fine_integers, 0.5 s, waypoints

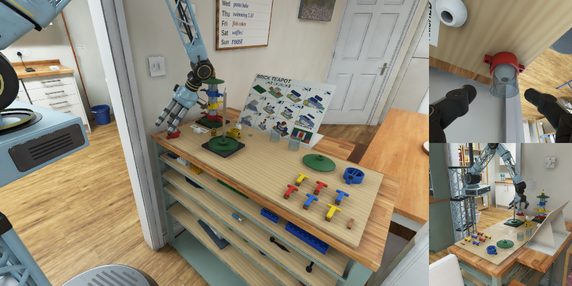R 638 -43 104, -8 49 -87, -98 -18 -1, 73, tips 0 -49 175, 30 122 159, 0 47 178, -30 120 161. Camera -103 -609 471, 79 38 -48, 44 -90 1
63843,-4271,10379,-21072,17597,5607,7311,0,-4903,17549,3034,12230,15918,0,4737,17794,-3034,11979,16142

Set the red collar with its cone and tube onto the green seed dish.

64632,-4935,9872,-24764,12605,7488,7373,0,-4903,17548,3034,12546,15659,0,4742,17798,-3034,12524,15621
